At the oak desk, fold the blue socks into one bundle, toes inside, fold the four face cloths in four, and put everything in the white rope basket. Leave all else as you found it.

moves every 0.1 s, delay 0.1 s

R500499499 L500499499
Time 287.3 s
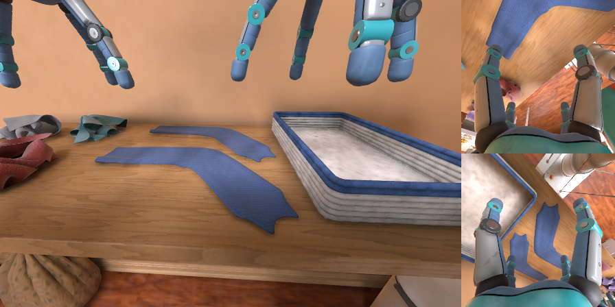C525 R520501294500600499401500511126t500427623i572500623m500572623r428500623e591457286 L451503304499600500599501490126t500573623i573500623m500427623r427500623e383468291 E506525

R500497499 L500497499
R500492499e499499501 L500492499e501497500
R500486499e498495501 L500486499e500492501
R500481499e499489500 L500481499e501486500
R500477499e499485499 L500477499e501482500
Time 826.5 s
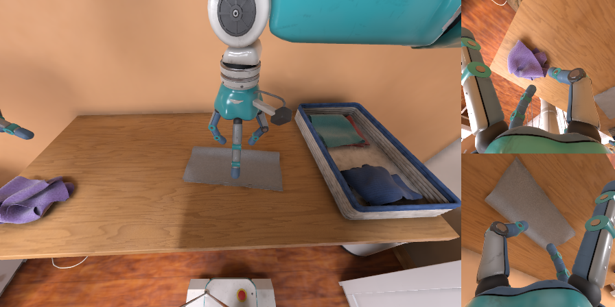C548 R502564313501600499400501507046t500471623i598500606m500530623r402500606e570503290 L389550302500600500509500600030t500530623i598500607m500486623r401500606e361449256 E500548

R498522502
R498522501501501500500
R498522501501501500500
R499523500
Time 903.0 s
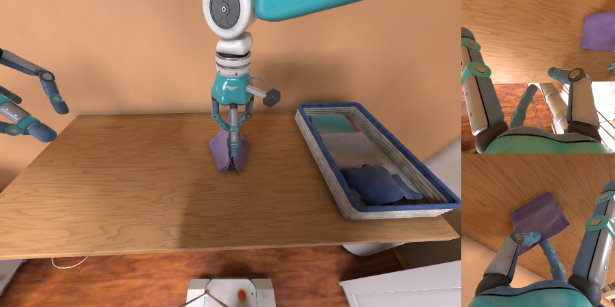C548 R500562326500600500400500497001t500496621i598500606m500510623r402500606e562489295 L429537297521597511556479580028t500529623i598500607m500488623r401500606e358474253 E500548

R505486499
R507489499500500501500
R511490500
R515491499500500502500
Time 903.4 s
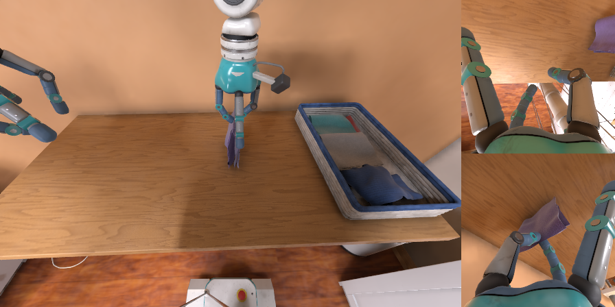C548 R503557326499600500400499497001t500496621i598500606m500510623r402500606e566484296 L429538297521597511556479580028t500529623i598500607m500488623r401500606e358474253 E500548

R518492499
R521493499500500501500
R524493499500500501500
R526494499500500502500
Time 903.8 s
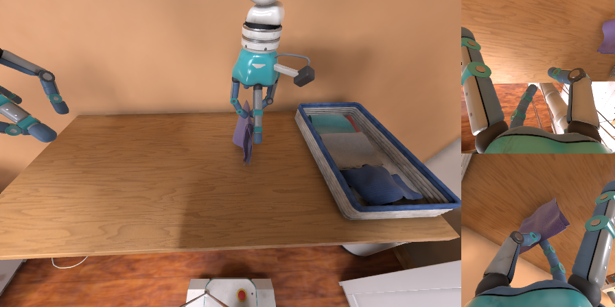C548 R511554326497600500400497497001t500496621i598500606m500510623r402500606e575483297 L429538297521597511556479580028t500529623i598500607m500488623r401500606e358474253 E500548

R525496498
R522497498
R518497499
R513498499500500501500
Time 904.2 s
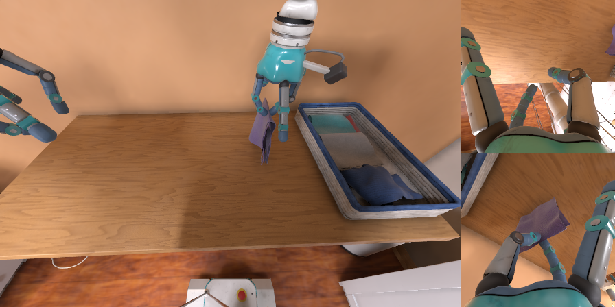C548 R521553325496600500400496497001t500496621i598500606m500510623r402500606e586482295 L429537297521597511556479580028t500529623i598500607m500488623r401500606e358474253 E500548

R507499499
R503499499
hold
hold
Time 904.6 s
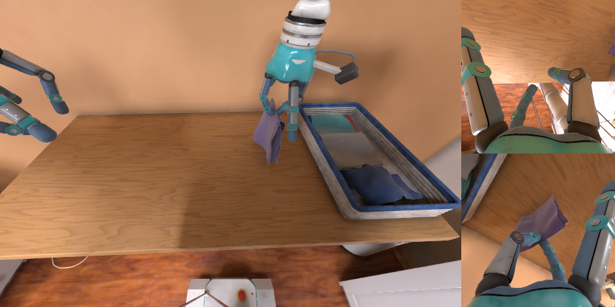C548 R524553325495600500400495497001t500496621i598500606m500510623r402500606e589481294 L429537297521597511556479580028t500529623i598500607m500488623r401500606e358474253 E500548

hold
hold
hold
hold
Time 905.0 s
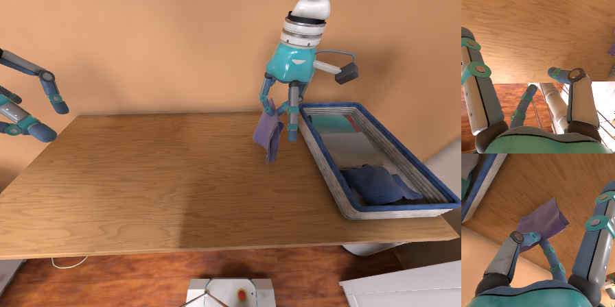C548 R524553325495600500400495497001t500496621i598500606m500510623r402500606e589481294 L429537297521597511556479580028t500529623i598500607m500488623r401500606e358474253 E500548

hold
hold
hold
hold
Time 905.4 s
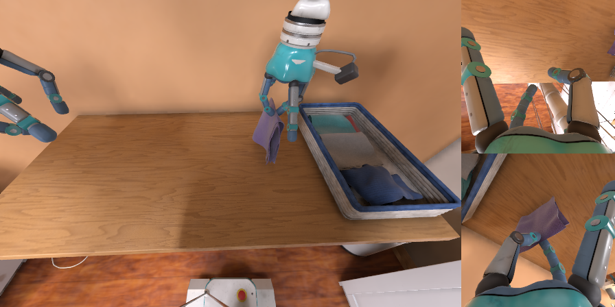C548 R524553325495600500400495497001t500496621i598500606m500510623r402500606e589481294 L429538297521597511556479580028t500529623i598500607m500488623r401500606e358474253 E500548

hold
hold
hold
hold
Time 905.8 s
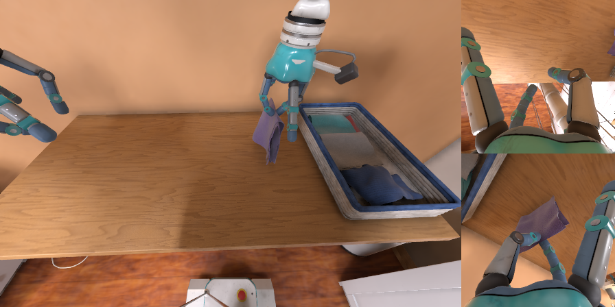C548 R524553325495600500400495497001t500496621i598500606m500510623r402500606e589481294 L429538297521597511556479580028t500529623i598500607m500488623r401500606e358474253 E500548

hold
hold
hold
hold
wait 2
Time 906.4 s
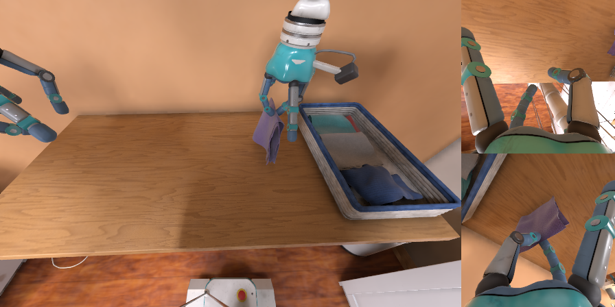C548 R524553325495600500400495497001t500496621i598500606m500510623r402500606e589481294 L429538297521597511556479580028t500529623i598500607m500488623r401500606e358474253 E500548

R504499499
R508500499
R512500500
R514501500
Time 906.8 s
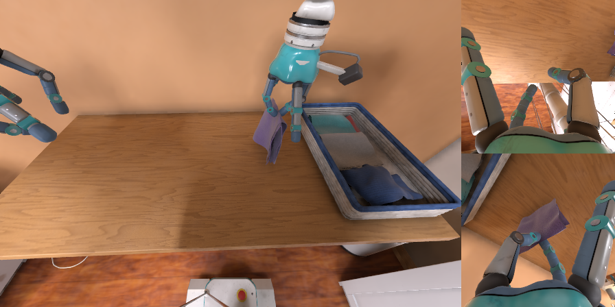C548 R526553325495600500400495497001t500496621i598500606m500510623r402500606e591481294 L429538297521597511556479580028t500529623i598500607m500488623r401500606e358474253 E500548

R517502499500500501500e513498496
R520504499e515498495
R520504499
R520504499
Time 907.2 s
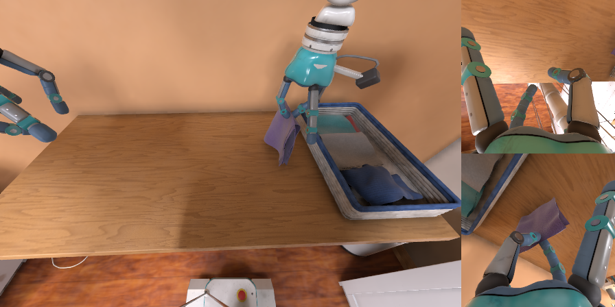C548 R534555325494600500400494497001t500496621i598500606m500510623r402500606e597481292 L429538297521597511556479580028t500529623i598500607m500488623r401500606e358474253 E500548

R520504499500500501500
R519505499500500503500
R519507500500500505500
R520508500500500506500
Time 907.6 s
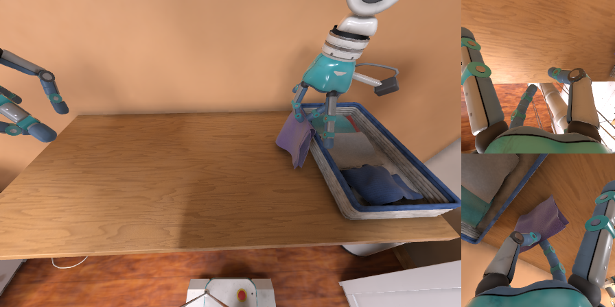C548 R542558325491600500400491497001t500496621i598500606m500510623r402500606e604482288 L429537297521597511556479580028t500529623i598500607m500488623r401500606e358474253 E500548

R520508499500500506500
R519508499500500507500
R519507500500500509500
R520508500500500510500
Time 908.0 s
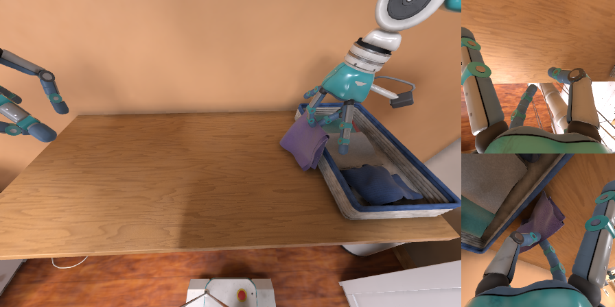C548 R550562325481598499402481497001t500496621i598500606m500510623r402500606e612484283 L429537297521597511556479580028t500529623i598500607m500488623r401500606e358474253 E500548

R520508499500500510500
R519508499500500510500
R519507499501500511500
R520507499500500510500
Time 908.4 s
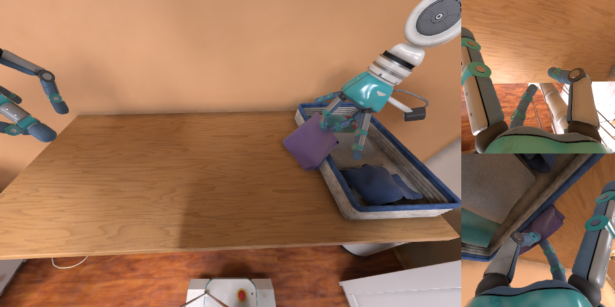C548 R559566325466594499406466497001t500496621i598500606m500510623r402500606e620488275 L429537297521597511556479580028t500529623i598500607m500488623r401500606e358474253 E500548

R520507499500500510500
R519507500500500510500
R520507500500500509500
R521506499500500508500e506506490
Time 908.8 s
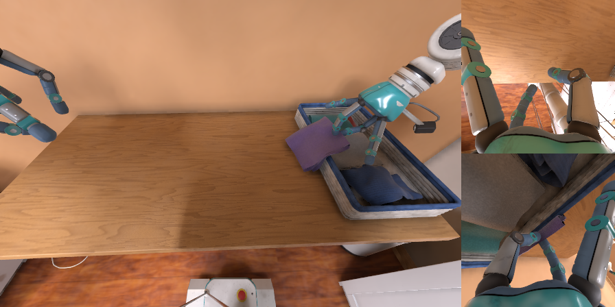C548 R567569326452588499413452497000t500496621i598500606m500510622r402500606e624492269 L429537297521597511556479580028t500529623i598500607m500488623r401500606e358474253 E500548

R520505499500500505500
R520504499500500502500
R520504499500500502500
R520504499500500502500
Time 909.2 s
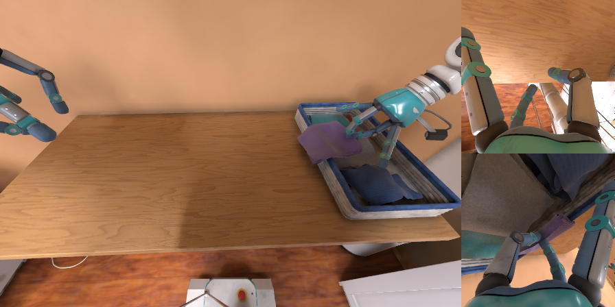C548 R577572325445584499416445498001t500496621i598500606m500510622r402500606e627495264 L429537297521597511556479580028t500529623i598500607m500488623r401500606e358474253 E500548

R520503500500500502500
R520503500500500502500
R520503499500500502500
R520503499500500502500
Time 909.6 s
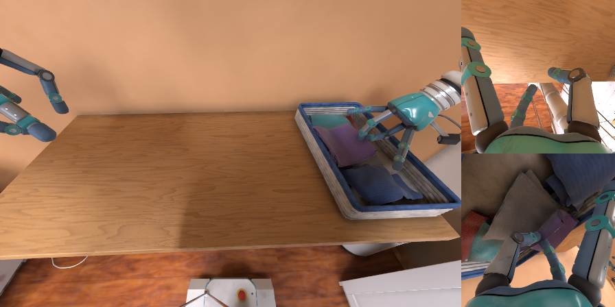C548 R586574325443582499418443497000t500496621i598500606m500510622r402500606e627497262 L429537297521597511556479580028t500529623i598500607m500488623r401500606e358474253 E500548

R518503499500500502500
R515502500
R512501500500500501500
R509500499500500501500
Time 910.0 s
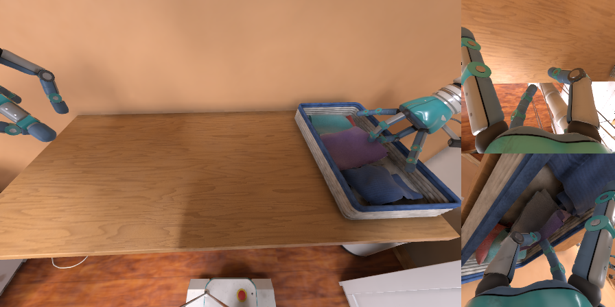C548 R592575326441581499419441498000t500496621i598500606m500510622r402500606e627498262 L429537297521597511556479580028t500529623i598500607m500488623r401500606e358474253 E500548

R505499499
hold
hold
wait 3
R501501499500500501500
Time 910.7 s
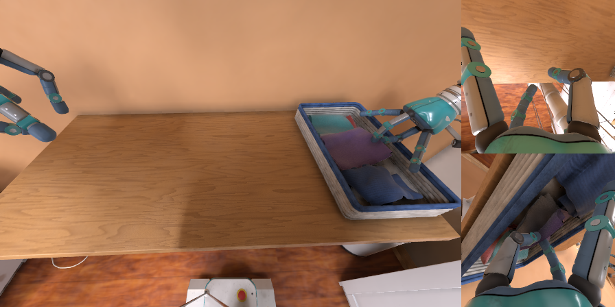C548 R594575326440580499420440497000t500496621i598500606m500510622r402500606e627499262 L429537297521597511556479580028t500529623i598500607m500488623r401500606e358474253 E500548

R501502499500500502500
R501502499
hold
Rt500507496
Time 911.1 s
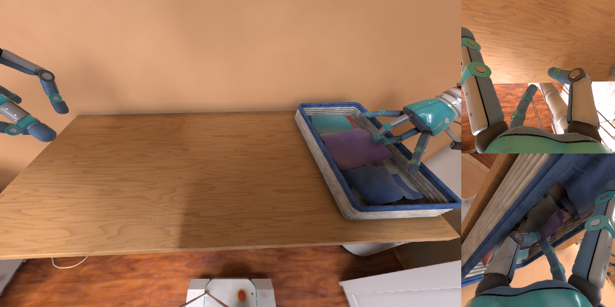C548 R594576326439579499421439497000t500496621i598500606m500510622r402500606e626500262 L429537297521597511556479580028t500529623i598500607m500488623r401500606e358474253 E500548

Rt500510494
Rt500506497m500504500
Rt500508495m500509499
Rt500506496m500509499
Rt500501499m500511500
Rt500498502m500511501
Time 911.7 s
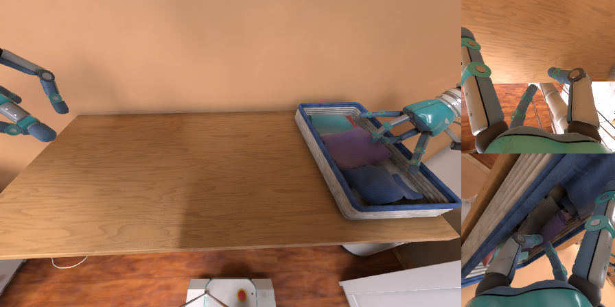C548 R594576325439579499421439497002t500502618i598500606m500517622r402500606e626500262 L429537297521597511556479580028t500529623i598500607m500488623r401500606e358474253 E500548

Rt500497502
hold
hold
hold
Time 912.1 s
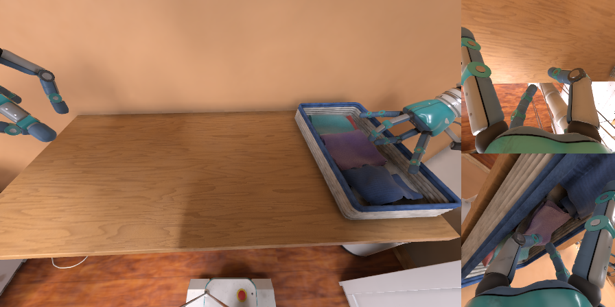C548 R594576325439579499421439498014t500500619i598500606m500528623r402500606e626500262 L429537297521597511556479580028t500529623i598500607m500488623r401500606e358474253 E500548

hold
R503496499500500499500
R507493499500500498500
R508489499501500496500
R507485499501500493500e510482498
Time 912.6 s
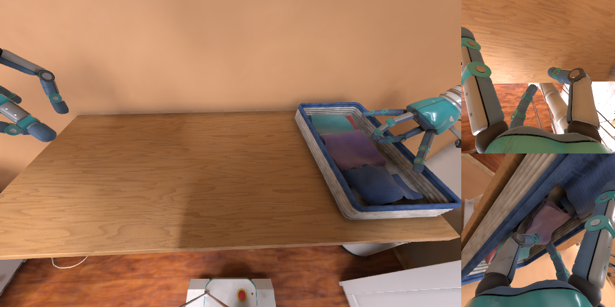C548 R596575325441580499420441497015t500500619i598500606m500528623r402500606e627499262 L429537297521597511556479580028t500529623i598500607m500488623r401500606e358474253 E500548

R505480498500500490500
R502476496500501489500
R499477493498505489500
R497479491496509491500
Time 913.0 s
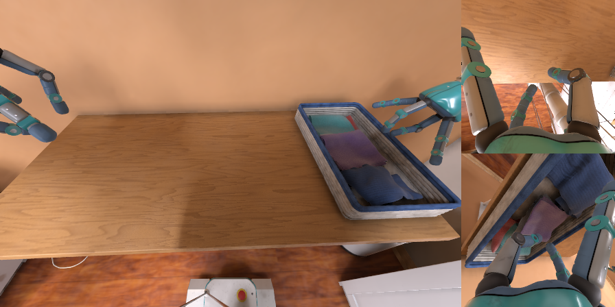C548 R598567324453588500412453499015t500500619i598500606m500528623r402500606e632489260 L429538297521597511556479580028t500529623i598500607m500488623r401500606e358474253 E500548

R495482489496511492500
R494483487496512492500
R493483485495512492500
R492485484495512492500
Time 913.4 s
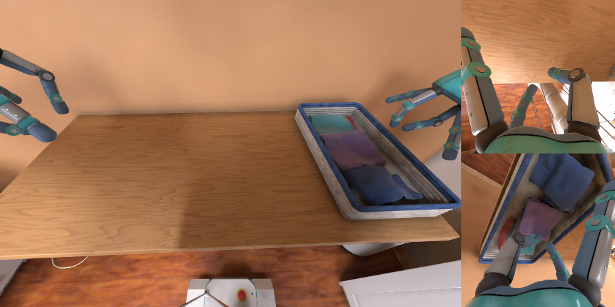C548 R596559319465594501408466517015t500500619i598500606m500528623r402500606e636480257 L429537297521597511556479580028t500529623i598500607m500488623r401500606e358474253 E500548

R491487484495512492500
R491488483496512493500
R492489482497513493500
R492490482497514494500
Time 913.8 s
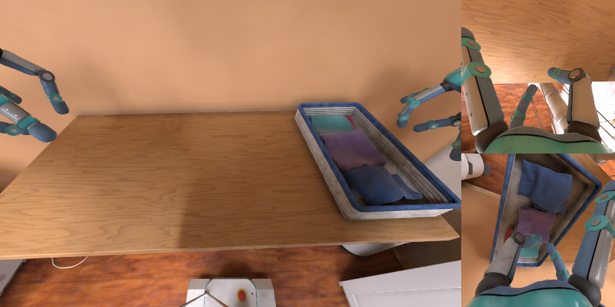C548 R592554312477597500409478535015t500500619i598500606m500528623r402500606e638474255 L429537297521597511556479580028t500529623i598500607m500488623r401500606e358474253 E500548

R491490482498514494500e503488496
R490492480498513494500e502490497
R490492479498513494500e501493498
R490493479498514494500
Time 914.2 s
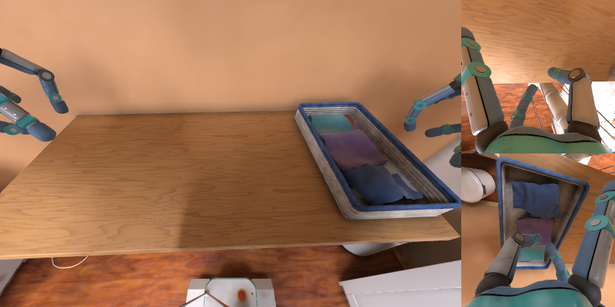C548 R589551304487599501416488553015t500500619i598500606m500528623r402500606e639469253 L429537297521597511556479580028t500529623i598500607m500488623r401500606e358474253 E500548

R491494480498513494500
R492496482498511495500
R493497486499508496500
R495498490499506498500
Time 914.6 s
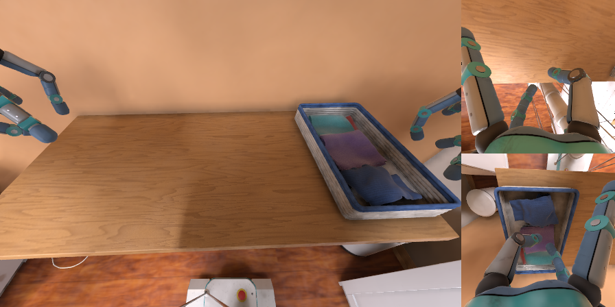C548 R583551296495600500426496567015t500500619i598500606m500528623r402500606e637469254 L427539296521597511555479581028t500529623i598500607m500488623r401500606e356475252 E500548

R497498494
hold
hold
hold
R499495499t500478504i498500502m500498500r502500502 L500497499i498500502m500482500r503500502
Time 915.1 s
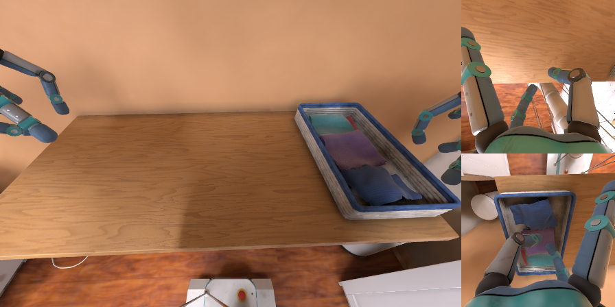C548 R582550294496600500429498570015t500500619i598500606m500528623r402500606e637469254 L427539296521597511555479581028t500529623i598500607m500488623r401500606e356475252 E500548

R498490499500500499500t500468504m500507500 L500494499499500501500t500508500m500474500
R497484499t500465503m500515500r502500502 L500491498499500502500t500517500m500468500
R496479500t500465500m500523500 L500489497499500502500t500524500m500468500r498500498
R495476500t500468500m500527500 L500487497499500502500t500527500m500469500r497500497
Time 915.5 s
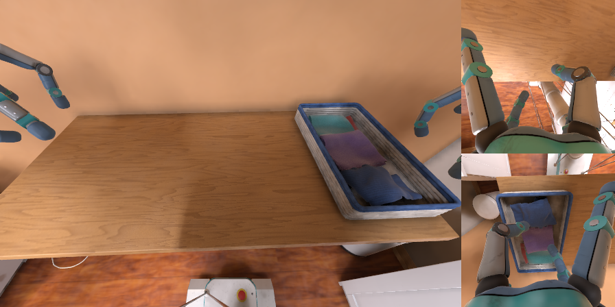C548 R581546294497600500429498570055t500468624i597500608m500536623r403500608e637468254 L427537296519598510555481581063t500540623i597500608m500464623r407500611e356474252 E500548

R495476499t500469500m500529500 L500486498499500502500t500527500m500470500
R495477499t500477500m500525499 L500487498t500520499m500477499r497500497
R495477499 L500487497499500502500m500487499
R495476499t500493499m500508499 L500487497499500502500
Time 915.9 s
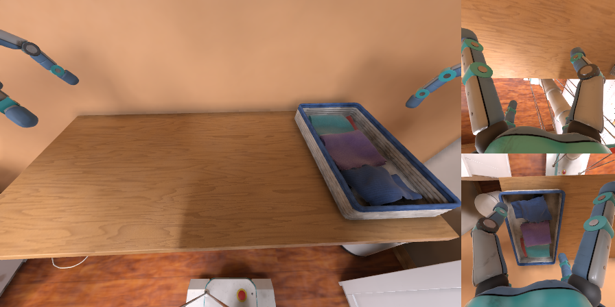C548 R579534294497600500429498570126t500431624i597500608m500570623r404500608e637463254 L427531295516598508556484581126t500571623i596500608m500428623r406500611e357471253 E500548

R496477499 L501488498499500502500
R497482499 L500490498t500501500
R498488499 L500493498500500501500
R499494500 L500496499
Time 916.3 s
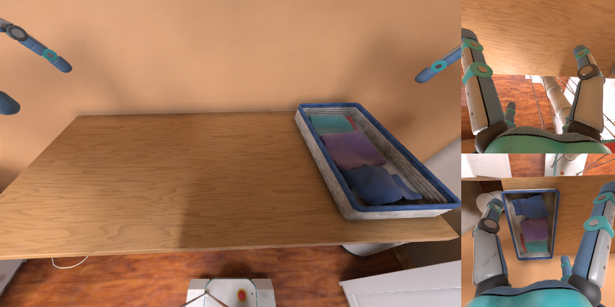C548 R577527294497600500429498570126t500428623i597500608m500573623r404500608e637460253 L427527294514599507556486582126t500573623i596500608m500427623r406500611e357470254 E500548

hold
hold
R500499499
hold
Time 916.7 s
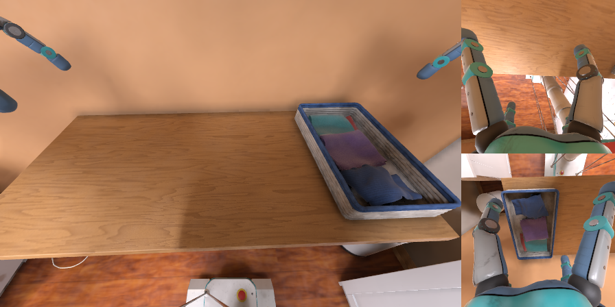C548 R577527294497600500429498570126t500427623i597500608m500573623r404500608e637460254 L427527294514599507556486582126t500573623i596500608m500427623r406500611e357469254 E500548

hold
hold
hold
hold
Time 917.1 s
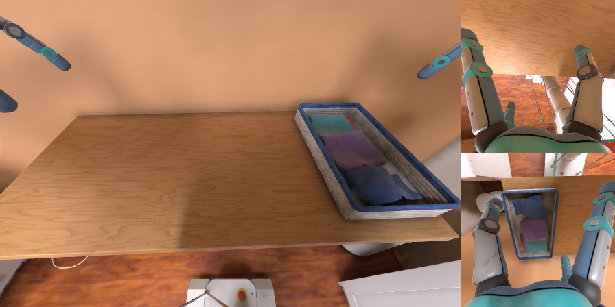C548 R577527294497600500429498570126t500427623i597500608m500573623r404500608e637460254 L427527294514599507556486582126t500573623i596500608m500427623r406500611e357469255 E500548

hold
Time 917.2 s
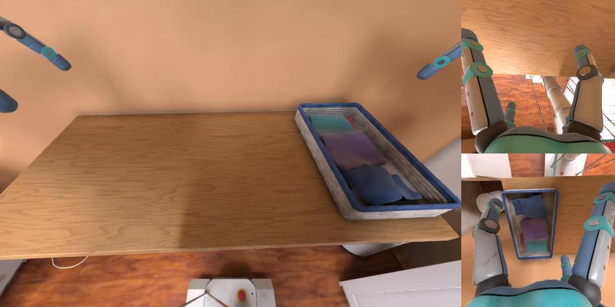C548 R577527294497600500429498570126t500427623i597500608m500573623r404500608e637460254 L427527294514599507556486582126t500573623i596500608m500427623r406500611e357469254 E500548

hold
hold
hold
hold
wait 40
done
